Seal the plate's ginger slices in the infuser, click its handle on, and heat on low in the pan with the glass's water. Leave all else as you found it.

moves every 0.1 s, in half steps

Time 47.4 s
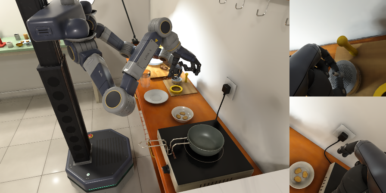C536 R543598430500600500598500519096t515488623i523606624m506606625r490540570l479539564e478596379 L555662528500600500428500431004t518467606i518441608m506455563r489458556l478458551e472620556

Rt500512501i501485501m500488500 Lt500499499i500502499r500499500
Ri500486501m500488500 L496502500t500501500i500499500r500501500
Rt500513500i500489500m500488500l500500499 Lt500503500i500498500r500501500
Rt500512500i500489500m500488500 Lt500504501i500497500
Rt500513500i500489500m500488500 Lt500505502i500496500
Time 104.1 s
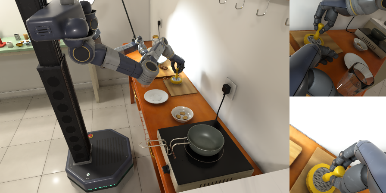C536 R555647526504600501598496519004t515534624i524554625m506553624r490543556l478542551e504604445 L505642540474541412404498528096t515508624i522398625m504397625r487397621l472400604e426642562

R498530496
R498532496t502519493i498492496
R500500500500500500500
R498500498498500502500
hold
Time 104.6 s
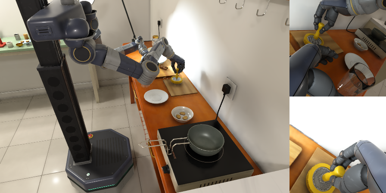C536 R555647526504600501598496519005t515534624i524554624m506553624r490543556l478542551e504604445 L506643540474540412404498528096t515508624i522398625m504397625r487397621l472400604e426642562

hold
hold
hold
R496486496500500502500 L496510474500498498500
R496470496 L495520450500496498500
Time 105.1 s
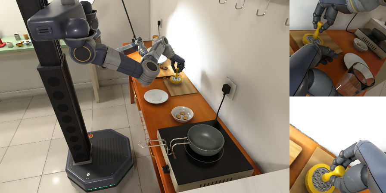C536 R555646526503600501598497519004t515535624i524555625m506554625r490543556l478542551e504604445 L505644538475540412404499527096t515508624i522398625m504397625r487397621l472400604e425642560

R498456494 L490522441500496498500
R497450488t501512496i498493498m499494497r499500499 L486520445
R500438466500502498500 L485520449
R498432442500504496500t502514495i498492497m500493496e511480453 L487520451
R497436424502506496500t502516495i498491497m500492496e508484437 L489520457
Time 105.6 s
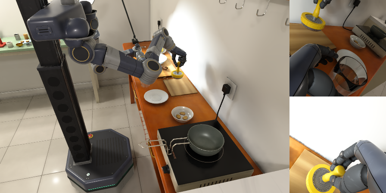C536 R555632519505600501598495517005t515535624i524555625m506553624r490543556l478542551e506600439 L503650523477540412403500525096t515508624i522398625m504397625r487397621l472400604e419645548

R498444414502506496500t502518494i498489496m500491496 L490516465t500494500i499506500m500505500r500505500l500504502
R498448408502506494500i498490496 L493508478i499507500m500506500r500506500
R496450408502508494500 Lt500494500i500506500m500506500r500506500l500504502
R496452410502508494500m499491495e488496433 Lt500494500i500506500m500506500r500506500l500504502
R496452410502508494500e486492433 Lt500494500i500507500m500506500r500506500l500504502
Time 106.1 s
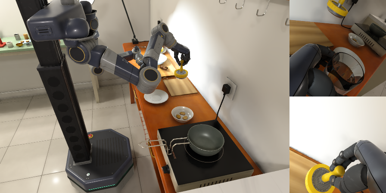C536 R554617494511599503599489510004t515534624i524554625m506553625r489543556l478542551e504599419 L501652518477541412403500525081t515501624i521406625m504405625r488405621l472404607e417645545

R496452408500508494500e482492435 Lt500494500i500506500m500505500r500506500l501504502
R496450408500506494500e478494437 Lt500494500i500506500m500505500r500506500l501504501
R496450410502506494500e476494439 Lt500494500i500506500m500505500r500506500l500505501
R498452410502506494500e474492444 Lt500494500i500506500m500505500r500506500l500504500
R498452414502506496500e472492446 Lt500499500i500501500m500505500r500505500l499501499
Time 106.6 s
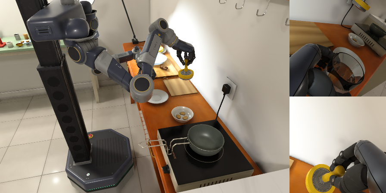C536 R554603466518598503598482503004t515535624i524554625m506553625r489543556l478542551e497598401 L501652518477541412403500525065t515493624i521414625m504413625r488415621l473416611e417645545

R497454418500506496500e473492452 Lm500501500r500505500l499499499
R496464436e480492465 Lt501486500i500508500m500502500r500501500l499501498
R497474458500502498500e486492477 Lt502472497i500515499m500506499r500502500
R497486480 Lt502462493i499520498m500509499r500504500
hold
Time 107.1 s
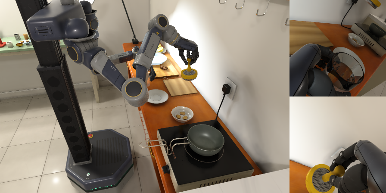C536 R554596453520598503598480501004t515535624i524554625m506553625r489543556l478542551e492596392 L501652518477541412403500526062t515491624i521415625m504414625r487415621l473418609e417645545

R498498500 Lt502464493i499521498m500511499l500501500
Lr501505500
hold
hold
R498498502 L498498502
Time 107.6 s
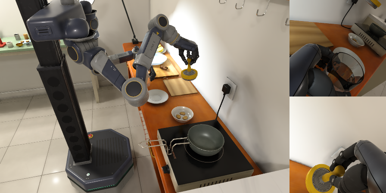C536 R554596453520598503598480501004t515535624i524554625m506553625r489543556l478542551e492596392 L501652518477541412403500525062t515491625i521415625m504414625r488415621l473419609e417645545

R496498504
hold
hold
hold
L498478502
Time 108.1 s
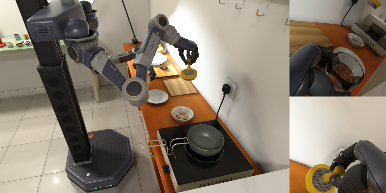C536 R554596454520598503598480501004t515535624i524554625m506553625r489543556l478542551e492596393 L501652518477541412403499525062t515491624i521415625m503414625r488415622l473419609e417645545

L498454504500498500500
L503432510500492498500
L511418519500486498500
L518414531500480500500
L525420538500478500500
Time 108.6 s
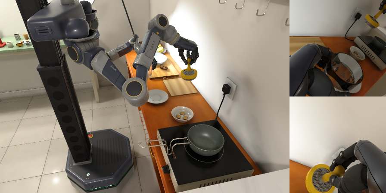C536 R554596454520598503598480501004t515535624i524554625m506553625r489543556l478542551e492596393 L505632524488541410401500513062t514491624i521415625m503414625r487415622l473419609e419645549

L531428544498478500500
L533434546498480500500
R498498500 L527448538500486500500
L518464527500492498500e518490537
Rt501517494i497490496 L509480513
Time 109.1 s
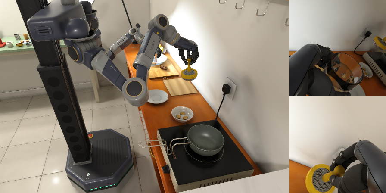C536 R554596454520598503598480501004t515535624i524554625m506553625r489543556l478542551e492596393 L514618533500541409400500500062t514491624i521415625m503414625r487415622l473419609e426643559

hold
hold
hold
L496498502
B500499499
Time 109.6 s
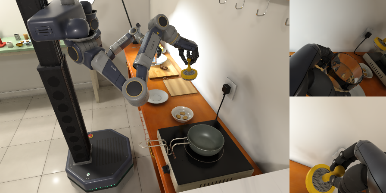C536 R554596454520598503598480501004t515534624i524554625m506553625r489543556l478542551e492596393 L514618534500541409400500500062t514491624i521415625m503414625r487415622l473419609e426642560

B499491491
B496476477
L499496490 B493463464
B492458459
B493461462
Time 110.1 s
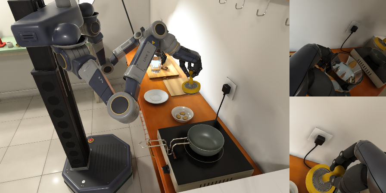C536 R550596424520598501598480491004t515534624i524554625m506553624r489543556l478542551e482596370 L518618508491541409400500510062t514491624i521415625m503414625r487415622l473419609e433642543

B496472473
Lt503462491i500522497m501512498l500501500 B498487487
B498490490
B496478479
B494464465
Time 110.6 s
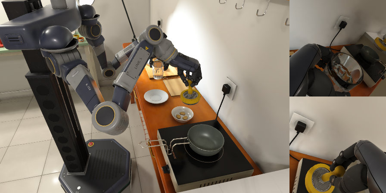C536 R545595405520598498597480484004t515534624i524554625m506553624r489543556l478542551e474596353 L520619491484540409401500517061t514491624i521415625m504414625r487415622l473420609e438642529

B492457458
Lt504461491i499523497m501513498l500502500 B493459461
B495471473
B498487488
B498490490
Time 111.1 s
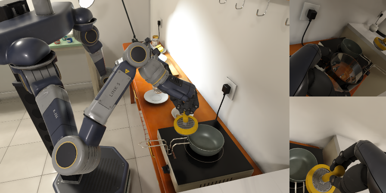C536 R533596367520598498594480472004t515534624i524554625m506553624r489543556l478542551e457596328 L518618455474541413404500529061t514491624i521415625m504414625r487415622l473422609e443642507

L503500518 B496479479
B494464465
B493457459
Rt500517494i497489495m500491495 B493459462
B495470474
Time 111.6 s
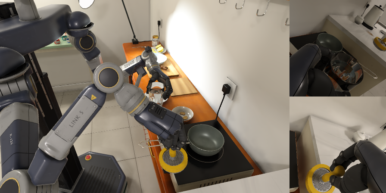C536 R516596329520598496589480459004t515534624i524554625m506553624r489543556l478542551e437596305 L513618419462542417409500542061t514491624i521415625m504414625r487415622l473422609e445642484

B498487489
hold
hold
hold
hold
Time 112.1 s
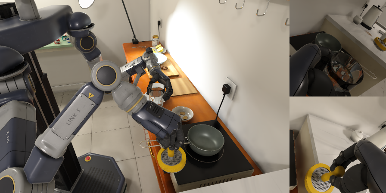C536 R517596332519598494589480460004t515534624i524554625m507553624r489543556l478542551e434596301 L514618421462540417409500542061t514491624i521415625m504414625r487415622l473422609e445642481

hold
hold
hold
hold
hold
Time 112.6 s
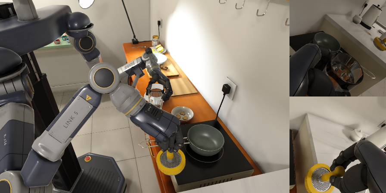C536 R516596330519598494589480459004t515534624i524554625m507553624r489543556l478542551e434596301 L513618420462541417409500542061t514491624i521415625m504414625r487415622l473422609e445642480

hold
hold
L518496495500492500500
L542496489500482500500
L569496480500472500500
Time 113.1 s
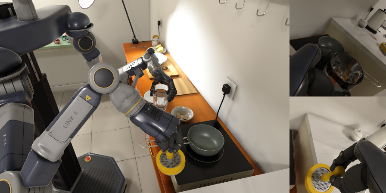C536 R516596330519598494589480459004t515534624i524554625m507553624r489543556l478542551e434596301 L520618417469541414406500533061t514491624i521415625m504414625r487415622l473422609e446642481

L589496476500464500500
L602496474500460500500
L607494475499456498500
L608494480499456498500
L602494483499458498500
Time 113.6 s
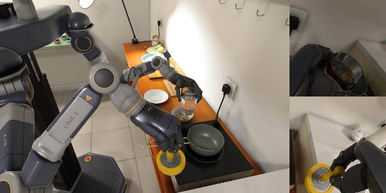C536 R516596330519598494589480459004t515534624i524554625m507553624r489543556l478542551e434596301 L548618411500541409400500500061t514491624i521415625m504414625r487415622l473422609e457639479

L588492486499462498500e547480490
L572492490500470500500
L554494495500478500500
L535494497499484498500
L516494500499490498500
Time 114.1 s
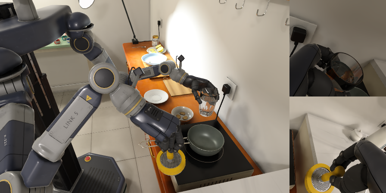C536 R516596330519598494589480459004t515534624i524554625m507553624r489543556l478542551e434596301 L568617408523540411403500475061t514491624i521415625m504414625r487415622l473422609e466635476

hold
hold
hold
L495504496510500497500
L493512488519500497500
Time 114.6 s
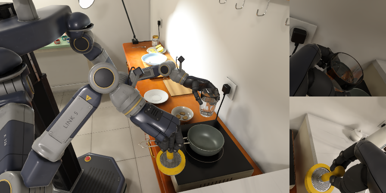C536 R516596330519598494589480459004t515534624i524554625m507553624r489543556l478542551e434596301 L568619407525544414404502474061t514491624i521415625m504414625r487415622l473422609e467634476

L491518480527500494500
L491522475532500492500
L491520475534500491500
L491516480535500490500
L491512484535500490500
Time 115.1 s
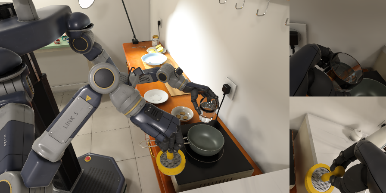C536 R516596330519598494589480459004t515534624i524554625m507553624r489543556l478542551e434596301 L566626401529567431404518477061t515491624i521415625m504414625r487415622l473422609e469634472

L491508484534500491500
L492504486534500491500
L493502488536500491500
L494498489536500491500
L495494491534500491500e526480493
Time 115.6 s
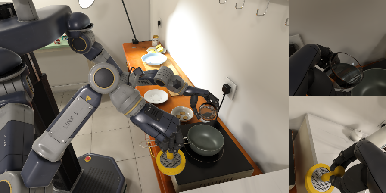C536 R516596330519598494589480459004t515534624i524554625m507553624r489543556l478542551e434596301 L565628398536583457407532485061t516491624i521416625m504415625r488416622l473422609e473631469

L496492493534500491500
L495492491534500491500
L492490490532500492500
L493488492530500493500
L494490489530500493500
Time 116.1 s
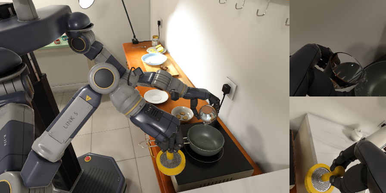C536 R516596330519598494589480459004t515534624i524554625m507553624r489543556l478542551e434596301 L565627396543589483410543497061t516491624i521416625m504415625r488416622l473422609e479626466

L494492489530500493500
L494492489527502492500
L494490489527502492500
Ri498490496m499490494 L494490489528500494500
L493488488528500494500
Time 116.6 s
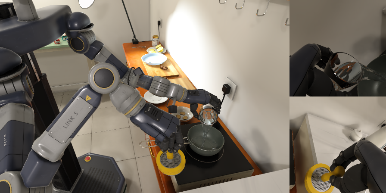C536 R516596330519598494589480459004t515534624i524554625m507553624r489543556l478542551e434596301 L564625394549587508413548510061t517491624i521416625m504415625r488416622l473422609e483621460

L494488489527500492500e519476480
L493490488529500491500e517476481
L493490488530500493500
L493490488528500494500
L493490488527500492500
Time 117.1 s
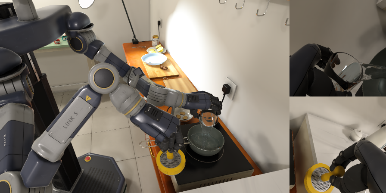C536 R516596330519598494589480459004t515534624i524554625m507553625r489543556l478542551e434596301 L563623391555578530416550524061t517491624i521416625m504415625r488416622l473422609e487616455

L493490488527500492500
L493492488528500494500
L496492489528500494500
L496492489526500493500
L494494489521500493500
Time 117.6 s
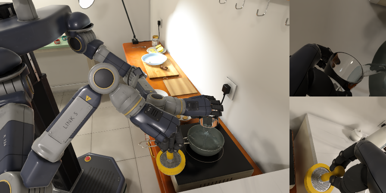C536 R516596330519598495589480459004t515534624i524554625m507553625r489543556l478542551e434596301 L563621387560563549420547536061t517491624i521416625m504415625r488416622l473422609e489611448

Rt501517494 L494496494516500496500
L496496497510500497500
hold
hold
hold
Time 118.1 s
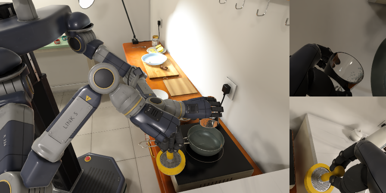C536 R516596330519598495589480459005t515534624i524554625m507553624r489543556l478542551e434596301 L563620387561559553421547539061t517491624i521416625m504415625r488416622l473422609e489610446

hold
hold
hold
hold
hold
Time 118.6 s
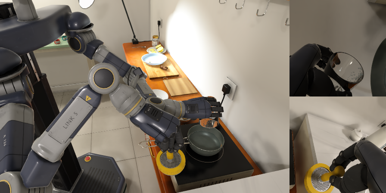C536 R516596330519598495589480459005t515534624i524554625m507553624r489543556l478542551e434596301 L563620386561559553421547539061t517491624i521416625m504415625r488416622l473422609e489610446

hold
hold
L500498516479500507500
L504500528452502513500
L508502539432500517500e493532561
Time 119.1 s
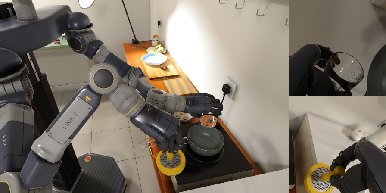C536 R516596330519598495589480459005t515534624i524554625m507553624r489543556l478542551e434596301 L563621389558571541418549531061t517491624i521416625m504415625r488416622l473422609e488613450

R501498506t502517494m498489493 L508502544422500520500e483538564
R516504521500498500500 L509498545419500522500e472544561
R534510541499496503500 L509496541419500522500e467544552
R551516556500492504500 L508492535419500522500e462540544
R562520567501490506500 L507490533419498522500e460538536
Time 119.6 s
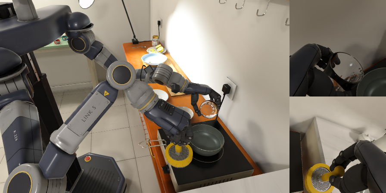C536 R523598337517598495591482462005t516534624i524554625m507553624r489543556l478542551e441595305 L565622397540588475408540494061t517491624i521416625m504415625r488416622l473422609e480625466

R564520570501488506500 L507488533418498520500e459536529
R564520570501488506500 L504488532420500521500e457534526
R565520569499486507500 L477490538434510520500e451532531
R565520569499486507500 L442492543451522518500
R563520568501486506500 L406492540469536515500
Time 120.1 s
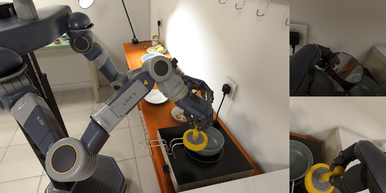C536 R542605356509600497596490474005t516534624i524554625m507553624r489543556l478542551e458590317 L560619405520559421402510483061t517491624i521416625m504415625r488416622l473422609e466635475

R563520568501488506500 L379496537485546510500
R562520567501490506500 L368498538489550508500
R557518562502490504500e540478560 L371500539487552509500
R544512547501492502500 L382500538487550509500
R530508529 L396500534489544508500
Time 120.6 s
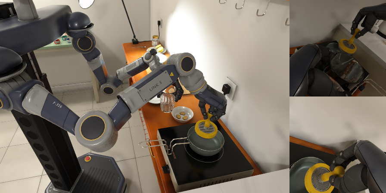C536 R559611375503600499599497484005t516534624i524554625m507553624r489543556l478542551e470585334 L523618417475545414404502529061t517491624i521416625m504415625r488416622l473422609e449642479

R515504515 L420500525492534507500
L447500515496524505500
L472502506499514503500
L489502501
hold
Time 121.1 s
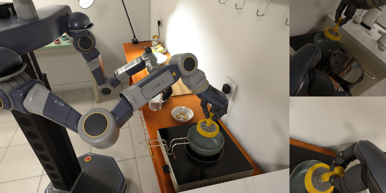C536 R560612376504600499599496484005t516534624i524554625m507553624r489543556l478542551e471585336 L513618420462541417409500542061t517491624i521416625m504415625r488416622l473422609e445643479

hold
hold
hold
R495496496
hold
